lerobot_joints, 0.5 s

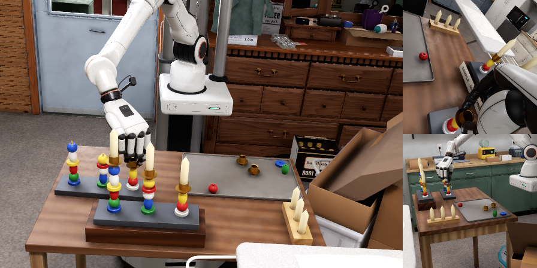R joints 33 36 89 30 63 -118, 654 -219 129, 1 2 -100, 77 64 2, 7, tips 13 45 177, 30 83 178, 10 63 99, -14 59 89, -31 58 80. Torso joints 536. Camera 1935 -219 874, -88 14 -45, 12 99 8
{"j1.pos": 32.8, "j2.pos": 35.6, "j3.pos": 89.1, "j4.pos": 30.2, "j5.pos": 62.6, "j6.pos": -117.9, "grip.pos": 5, "thumb_x.pos": 12.9, "thumb_y.pos": 44.7, "thumb_z.pos": 176.6, "index_x.pos": 29.9, "index_y.pos": 83.1, "index_z.pos": 178.0, "middle_x.pos": 9.6, "middle_y.pos": 62.8, "middle_z.pos": 99.1, "ring_x.pos": -13.7, "ring_y.pos": 58.5, "ring_z.pos": 88.8, "little_x.pos": -30.8, "little_y.pos": 57.8, "little_z.pos": 79.7, "t1.pos": 535.7}

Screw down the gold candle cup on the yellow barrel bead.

{"j1.pos": 32.8, "j2.pos": 35.6, "j3.pos": 89.2, "j4.pos": 30.2, "j5.pos": 62.5, "j6.pos": -117.8, "grip.pos": 10, "thumb_x.pos": 21.6, "thumb_y.pos": 39.3, "thumb_z.pos": 176.7, "index_x.pos": 22.5, "index_y.pos": 89.9, "index_z.pos": 178.1, "middle_x.pos": 9.6, "middle_y.pos": 62.7, "middle_z.pos": 98.3, "ring_x.pos": -13.8, "ring_y.pos": 58.4, "ring_z.pos": 88.3, "little_x.pos": -30.3, "little_y.pos": 57.8, "little_z.pos": 79.3, "t1.pos": 535.7}
